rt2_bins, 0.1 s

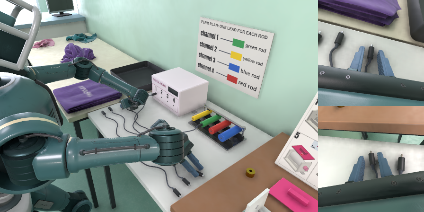R 535 -280 820, 29 -75 -60, -93 -38 1, 30. L 536 299 819, -3 81 -59, 100 4 -1, 30. Base. Camera 73 -695 1481, 48 70 -53, 82 -57 -1

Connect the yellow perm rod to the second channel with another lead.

0 128 128 127 128 128 128 186 128 128 128 128 128 128 185 128 128 128
